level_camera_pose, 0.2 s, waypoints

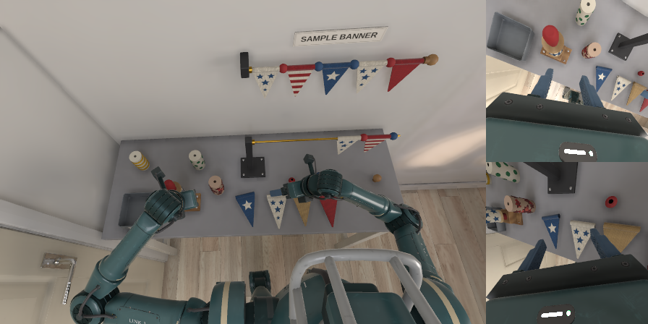R 97 860 286, -50 85 19, 85 42 32, 85. L -221 747 225, -7 94 35, 98 0 21, 52. Base. Camera 990, -5 91 42, 100 5 0
R524715322450585519585542532085 L445687306493594535598500521052 B500500500

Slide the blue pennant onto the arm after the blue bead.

R512720320461589521587529539085
